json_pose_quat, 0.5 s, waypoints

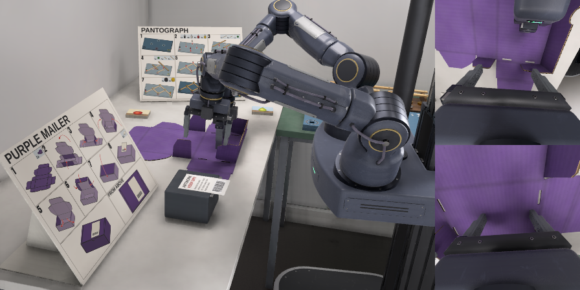R 454 -198 15, 1 0 -100, -7 -100 0, 96. L 489 -58 81, 9 -6 -99, -99 7 -9, 109. Base. Camera 332 1276 677, 8 -90 -42, -99 -11 4
{"right": {"position": [0.454, -0.198, 0.015], "rotation": [0.000, 0.999, -0.034, 0.004], "gripper": 0.096}, "left": {"position": [0.489, -0.058, 0.081], "rotation": [0.012, -0.679, 0.732, -0.054], "gripper": 0.109}, "base": [0.000, 0.000, 0.000]}

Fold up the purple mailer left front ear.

{"right": {"position": [0.452, -0.197, 0.004], "rotation": [-0.001, 0.999, -0.034, 0.001]}, "left": {"position": [0.535, -0.061, 0.058], "rotation": [-0.008, -0.680, 0.732, -0.031], "gripper": 0.110}}
